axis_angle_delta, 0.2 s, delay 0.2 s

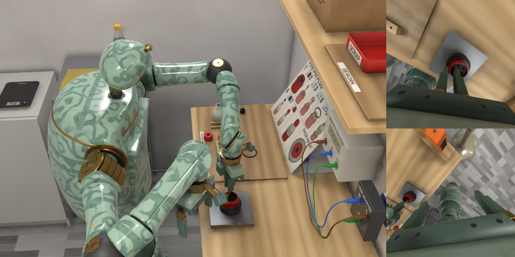R 334 -334 312, 0 0 -100, -50 -87 0, 110. L 428 -18 103, -1 0 -100, 44 -90 0, 14. Base. Camera 386 -1090 1216, -6 78 -63, 100 6 -2

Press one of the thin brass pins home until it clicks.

right position: 0.0 0.0 0.0
left position: 0.0 0.1 -1.6; rotation: -0.58 -0.51 -0.63 0.2
base: 0.0 0.0 0.0
